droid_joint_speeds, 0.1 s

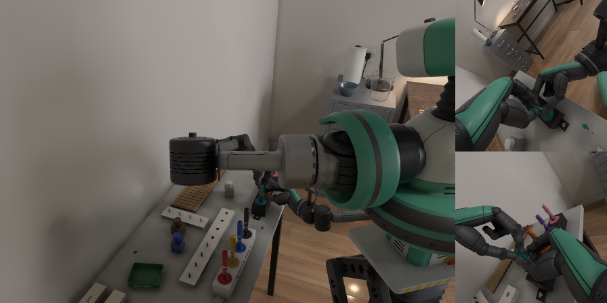R joints 23 1 -78 77 113 48 -4, 410 234 74, 44 87 -21, 89 -45 1, 7, tips 16 35 124, 24 57 125, 7 57 126, -10 43 56, -22 42 51. L joints 94 77 -115 113 104 -35 -38, 412 240 112, -1 0 -100, -49 87 1, 2, tips 16 -38 124, 23 -56 125, 5 -55 124, -10 -42 57, -22 -41 51. Torso joints 294. Base. Camera -469 573 840, 82 -20 -54, -24 -97 0

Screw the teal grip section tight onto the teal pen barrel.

[0.00, 0.00, 0.00, 0.00, 0.00, 0.00, 0.00, 1.00, 0.000, 0.000, 0.000, 0.000, 0.000, 0.000, 0.000, 0.000, 0.000, 0.000, 0.000, 0.000, 0.000, 0.000, 0.000, -0.35, -0.48, 0.50, -0.70, 0.79, -1.11, -1.91, 1.00, 0.000, 0.000, 0.000, 0.000, 0.000, 0.000, 0.000, 0.000, 0.000, 0.000, 0.000, 0.000, 0.000, 0.000, 0.000, -0.001, 0.000, 0.000, 0.00]
